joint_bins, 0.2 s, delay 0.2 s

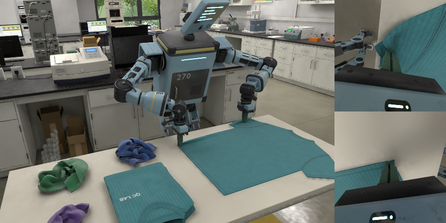R joints 87 49 -93 108 69 -76 -28, 432 -235 815, 0 0 -100, -100 1 0, 3. L joints 83 62 -96 127 62 -75 -22, 335 266 815, 0 -1 -100, 100 -2 0, 3. Torso joints 461. Base. Camera 1585 -770 1516, -86 35 -37, 39 92 -3

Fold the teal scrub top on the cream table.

129 129 129 132 133 123 129 3 129 130 129 131 134 124 128 1 128 128 128 128
